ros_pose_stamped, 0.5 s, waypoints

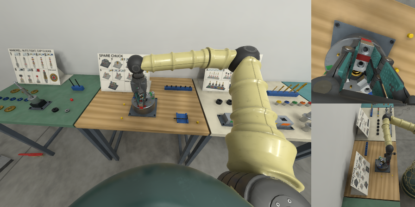R 611 -57 978, -1 0 -100, 31 95 0, 25. Base. Head -15 45. Camera 129 -21 1426, 68 -18 -71, -26 -97 0
pose: {position: {x: 0.6112, y: -0.0569, z: 0.9785}, orientation: {x: -0.159, y: -0.987, z: -0.001, w: 0.003}}
gripper: {position: 0.0246}
base: {forward: 0.0000, left: 0.0000, turn_left: 0.000}
head: {pan: -0.261, tilt: 0.785}

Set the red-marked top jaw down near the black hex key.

pose: {position: {x: 0.6133, y: -0.0578, z: 0.9783}, orientation: {x: -0.159, y: -0.987, z: -0.001, w: 0.002}}
gripper: {position: 0.0121}
base: {forward: 0.0001, left: 0.0000, turn_left: 0.000}
head: {pan: -0.259, tilt: 0.784}
